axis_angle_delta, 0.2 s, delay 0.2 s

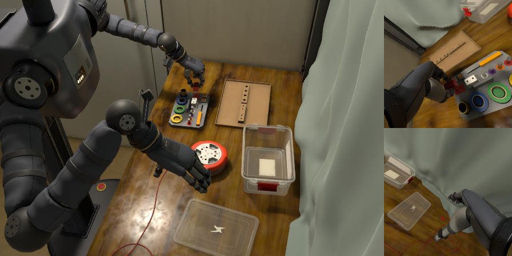R 490 -312 383, 0 0 -100, 100 0 0, 96, tips 15 -12 123, 21 106 124, 4 106 125, -13 107 122, -28 104 102. L 388 387 79, 4 0 -100, -100 -4 -4, 7, tips 15 -31 124, 16 -62 125, 7 -45 62, -10 -43 56, -22 -42 50. Base. Camera 646 -854 1123, -16 68 -72, 98 19 -4

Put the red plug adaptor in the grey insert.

right position: 0.0 0.0 0.0
left position: 0.1 -0.2 -2.7; gripper: 0.0; thumb: 0.2 -1.7 -0.6; index: 0.3 1.7 -0.6; middle: 0.0 0.0 0.1; ring: 0.0 0.0 0.0; little: 0.0 0.0 0.0
base: 0.0 0.0 0.0
